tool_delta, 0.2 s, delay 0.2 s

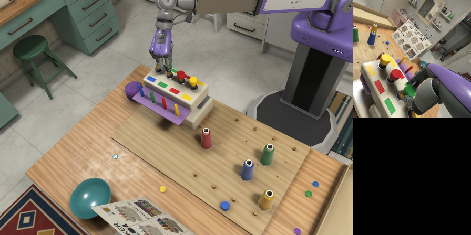R -121 769 796, 0 100 0, -28 0 -96, 24, tips 15 28 122, 24 67 123, 6 67 123, -8 29 64, -17 31 56. Base. Camera 1037, -9 81 58, 99 11 0

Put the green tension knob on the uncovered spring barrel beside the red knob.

R500500506500500500485t502518494i499491498m500490496r499501499l500500501 B500500500
